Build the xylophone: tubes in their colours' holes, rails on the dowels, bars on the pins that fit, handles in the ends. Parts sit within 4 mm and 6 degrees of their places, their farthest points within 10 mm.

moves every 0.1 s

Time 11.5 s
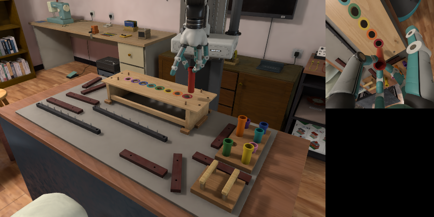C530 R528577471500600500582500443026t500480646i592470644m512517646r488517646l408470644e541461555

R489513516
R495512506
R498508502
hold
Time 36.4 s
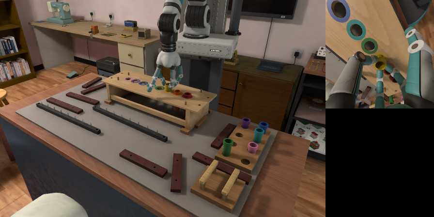C530 R506603486500600500582500443026t500480645i590471644m512518646r488517646l404469643e532464550

R500515501
R500508502
hold
R499500501
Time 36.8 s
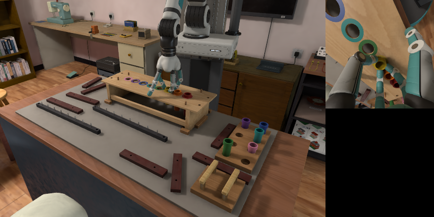C530 R506607487500600500582500443026t500480645i590471644m512518646r488517646l404469643e531465547

hold
hold
hold
R500498502t501519489m487483488r512485490l497499498
Rt500507497m495494497r504494497l499500499
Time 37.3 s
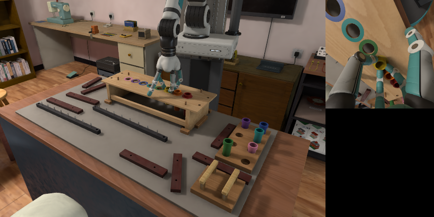C530 R506606487500600500582500443026t500480645i590471644m512518646r488517646l404469643e531465547

R500498501t500499500m500501500r500501500l499500500
hold
Rt500500499m500501499r500501499
Rt500500499m500500499
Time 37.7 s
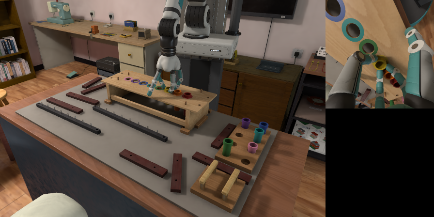C530 R506606486500600500582500443030t500477646i590471644m514519646r487519646l404469643e531465547

Rt500497500i503499499m502502500r498503500l498499499
R500497502m502502500
R500492502t500493500i509497495m504505500r496505500l494498496
R501486499t500491500i513496492m505507500r495507500l494498495
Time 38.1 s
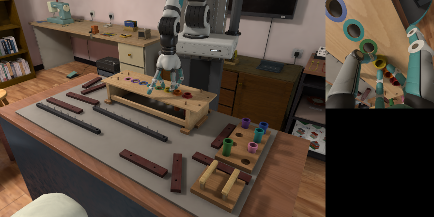C530 R506604487500600500582500443039t500473646i595469642m516522646r484522646l401468641e531465548

R503479495t500488500i513496492m506509500r493509500l489497491
R508478487t500489500i512496492m507509500r493509500l492498494
R515484474t500493500i509497493l492498494
R522492463i507498494
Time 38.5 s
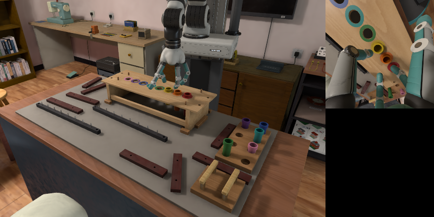C530 R511597478500600500582500443062t500461646i609465633m523531646r477531646l393466635e534464549

R525497458l496499496
R526500457i503499497l496498496
R526501457
R526502457l495498495
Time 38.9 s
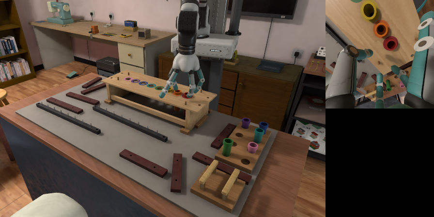C530 R523597458500600501582501443064t500460646i613464629m524532646r477532646l392465633e537469538

R525503457
R525504457
R526506458
R526507458
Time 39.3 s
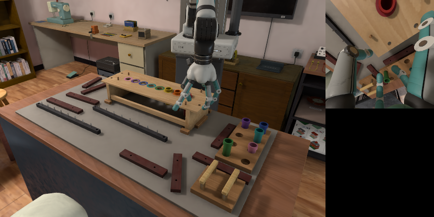C530 R535600439500600501582501443064t500460646i613464629m524532646r477532646l391465633e540478524

R526508458
R525509458
R525509459
R525509460
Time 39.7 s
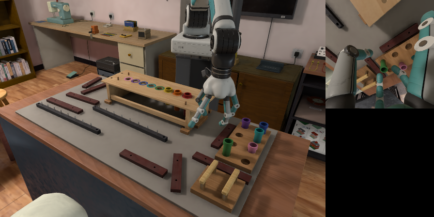C530 R546604420500600501582501443064t500460646i613464629m524532646r477532646l391465633e545491511

R524509463
R519507470
R512504480
R507501490
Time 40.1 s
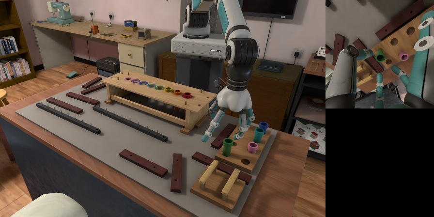C530 R554607408500600501582500443064t500460646i613464629m524532646r477532646l391465633e549505503

R502500497
hold
R499499501
hold
hold
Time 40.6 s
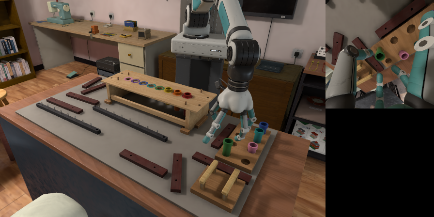C530 R555607407500600500582500443064t500460646i613464629m524532646r477532646l391465633e549506502

R499503502m499500500r500499500l496499496
R499509502t500503500m497497500r502497500
R500517501t500507500m495494500r504494500
R500522501t500510500m494491500r506492500
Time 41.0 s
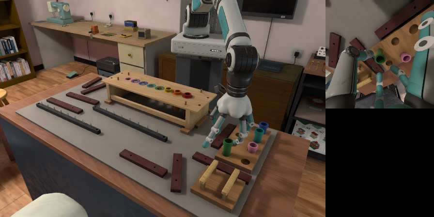C530 R555613407500600500582500443056t500465646i613464629m521529646r479529646l391465633e549508501

R500519501t500510500m494491500r507491500
R499511501t500510501m494490500r507491500
R499505502t500510501m493491500r507491500
R499502502t500502499m498498499r502498499
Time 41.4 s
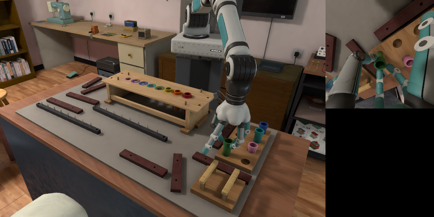C530 R554618407500600500582500443031t500477647i613464629m514519647r486519647l391465633e550511500

Rt500512494i496501504m493490495r507490495l498499498
Rt500506498i499500501m497496498r502496498l496499496
Rt500516493i496501504m492489494r508489494l498499498
Rt500524486i496501504m487482488r513482488l501500501
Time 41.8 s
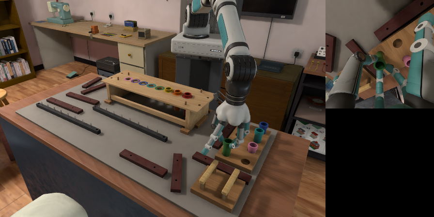C530 R554618407500600500582500443027t500479646i610464632m512518646r487517646l392465633e550511500

Rt500528482i494502505m485479485r515479485l504501503
Ri493502505l505502504
Rt500526483i494502505m485479485r515481486l506502504
R500498502i494502504l506502504
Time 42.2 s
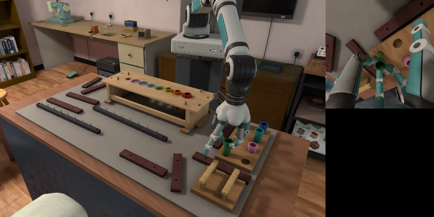C530 R554618407500600500582500443026t500480645i603466637m512518646r487517645l398467638e550511500

Ri494502504l506502504
Rl506502504
Ri495502503l507502504
Ri495502503r516481486
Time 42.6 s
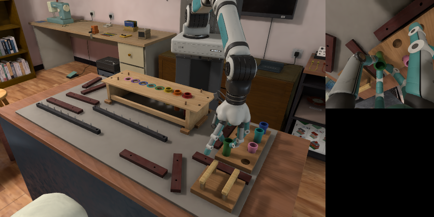C530 R555618408500600500582500443026t500480645i597469642m512518646r488517645l405469642e550511500

R499495501
R499490501i496501502l503501502
R499481502
R498472504
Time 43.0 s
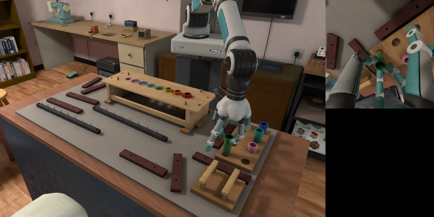C530 R554613408500600500582500443026t500480645i592470644m513517646r488517646l408470644e549509501

R493465511i497501501l501500500
R486464523
R480466532
R477471538i499500501m484479484l501501500
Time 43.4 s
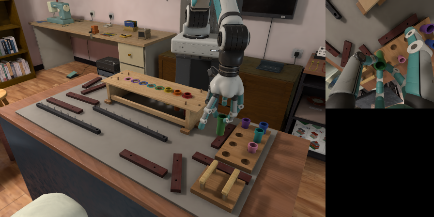C530 R548598418500600499582500443026t500480645i590471645m513517646r488517646l409470644e547494509

R475476540
R474478541
R474479542
R473480542
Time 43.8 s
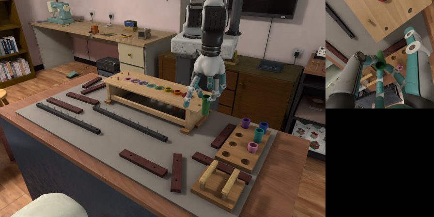C530 R536589436500600499582499443026t500480645i589471645m512518646r488517646l410471645e542478524

R472483542
R472485542
R472488543
R471491544
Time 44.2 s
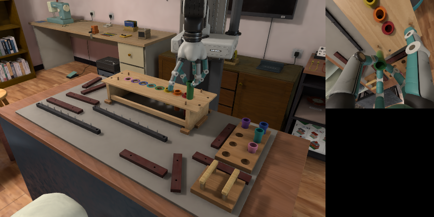C530 R524583454500600499582499443026t500480645i589471646m512518646r488517646l410471645e539468538

R471494544
R471497544
R470498544
R470498544
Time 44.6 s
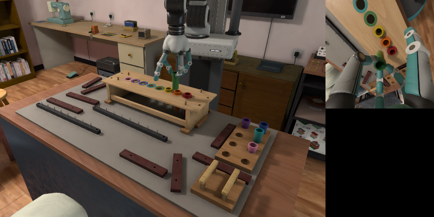C530 R511582473500600499582499443026t500480645i589471646m512518646r488517646l410471645e537463552

R470500544
R470502544
R473506539
R480513531
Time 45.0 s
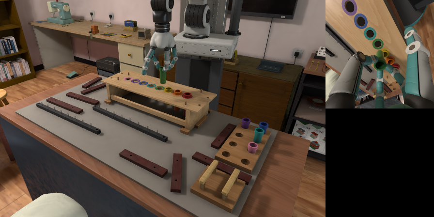C530 R499585490501600499582499443026t500480645i589471646m512518646r488517646l410471645e536460562

R487517520
R494515509
R498509503
R500503501
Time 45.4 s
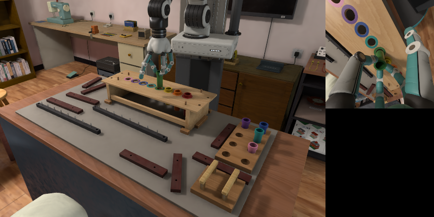C530 R496590494500600500582500443026t500480645i589471646m512518646r488517646l410471645e534460561

R500500501
hold
Ri501500499m483479484r516482485l501500500
hold
hold
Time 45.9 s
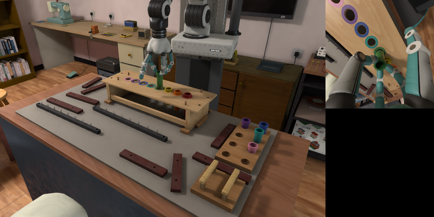C530 R496590494500600500582500443026t500480645i590471645m512518646r488518645l411471645e534460560

R500500500i499500500m484479484
hold
hold
hold
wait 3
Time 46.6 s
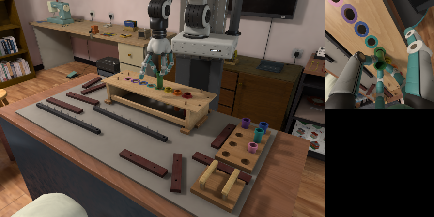C530 R497591493500600500582500443026t500480645i589471645m512518646r489518645l411471645e534460560

R499501502
R499504502
R499505502
R500505501
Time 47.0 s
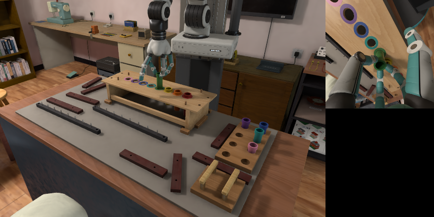C530 R496592494500600500582500443026t500480645i589471645m512518646r489518645l411471645e533461559

R500504501
R500503501
hold
R500500502
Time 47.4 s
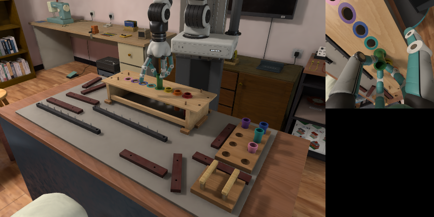C530 R496594494500600500582500443026t500480645i589471645m512518646r489518645l411471645e532461558

hold
hold
hold
R499506501
R499514501r515481486
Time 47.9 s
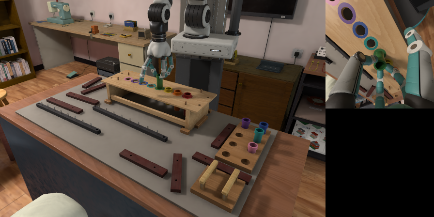C530 R496595494500600500582500443026t500480645i589471645m512518646r489518645l411471645e532461557

R500522500
R500526500
R500522501
R499513501
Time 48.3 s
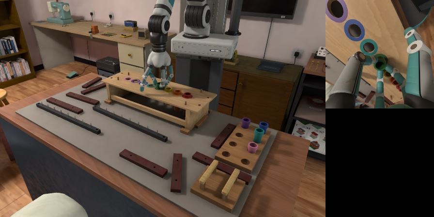C530 R496605493500600500582500443026t500480645i589471645m512518646r489518645l411471645e528464550

R499505501
R500501502
hold
hold
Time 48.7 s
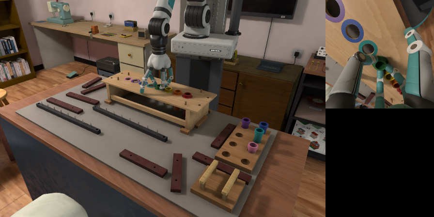C530 R496607494500600500582500443026t500480645i589471645m512518646r489518645l411471645e527465549

hold
R500498501t500514493m492488493r508490494
Rt500501500m499500500r500499500
R500498501t500499500m500501500r500501500
Rm500501500r500501500
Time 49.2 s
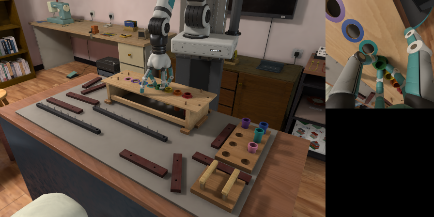C530 R496606494500600500582500443030t500478646i589471645m513519647r487519646l411471645e528465550

Rt500500499m500500499
Rt500499499i502500499m500500499r500501499l498499499
Rt500495499i504499498m503504499r497504499l496499498
R500497501t500497500i506498497m502502500r498502500l494498497
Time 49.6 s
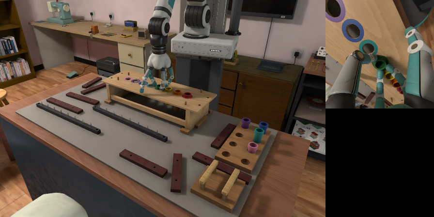C530 R496606494500600500582500443034t500475645i591471644m514521646r486521646l409471644e528465550

R500491501t500494500i510497495m503504500r496504500l491497495
R502485499t500493501i512496493m505506501r495506501l489496494
R508479495t500489501i513496491m506508501r493508501l489496493
R518479488t500489501i512496491m507509501r493509501l487496491
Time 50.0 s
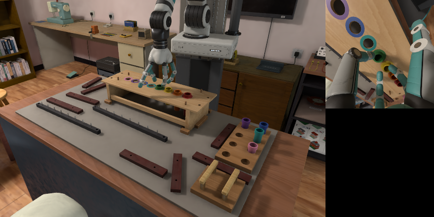C530 R499599491500600500582500443052t500466646i604466637m519527647r480527647l397466637e530463553

R530486478i510497492
R539494471i507498494r497504500l492498494
R543499468l496499496
R544502467i502499498
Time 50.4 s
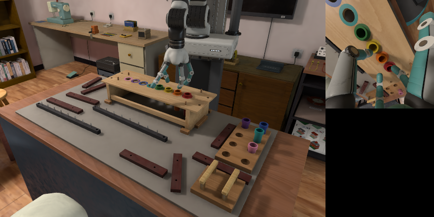C530 R516597479499600500582501443064t500460647i612464630m523532647r477532647l388464630e536463550

R544503468
R543503468l498499498
R543503468l498499498
R543504468
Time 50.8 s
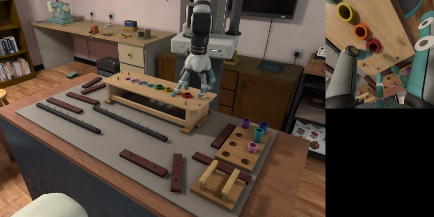C530 R536599464499600501582501443064t500460647i613463629m523532647r476532647l391465633e541467540

R543506468l496499496
R543507469l496499496
R543507469
R542507468
